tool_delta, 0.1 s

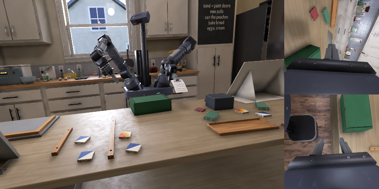R -186 141 1071, 54 84 0, 22 -14 -97, 50. L 217 145 987, 15 42 -89, 7 -91 -42, 0. Base. Camera 1142, -1 22 97, 100 6 0

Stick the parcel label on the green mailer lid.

R500500500 L437495495500502499499 B500500500
